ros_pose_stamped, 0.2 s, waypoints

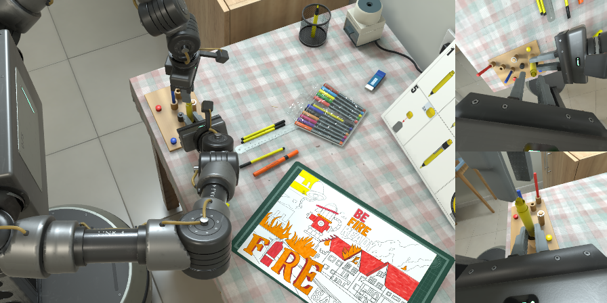R 483 108 831, -17 85 -50, 98 20 0, 15. L 483 122 923, 0 0 -100, -39 -92 0, 24. Base. Camera 398 -760 2107, 10 51 -86, 98 -20 0
right_pose: {position: {x: 0.4835, y: 0.1085, z: 0.8310}, orientation: {x: -0.549, y: -0.670, z: -0.317, w: 0.386}}
right_gripper: {position: 0.0149}
left_pose: {position: {x: 0.4830, y: 0.1220, z: 0.9225}, orientation: {x: -0.980, y: 0.197, z: 0.000, w: 0.000}}
left_gripper: {position: 0.0240}
base: {forward: 0.0000, left: 0.0000, turn_left: 0.000}

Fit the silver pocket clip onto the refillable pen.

right_pose: {position: {x: 0.4835, y: 0.1088, z: 0.8309}, orientation: {x: -0.550, y: -0.670, z: -0.317, w: 0.385}}
right_gripper: {position: 0.0000}
left_pose: {position: {x: 0.4922, y: 0.1520, z: 0.9126}, orientation: {x: -0.999, y: 0.034, z: 0.000, w: 0.000}}
left_gripper: {position: 0.0290}
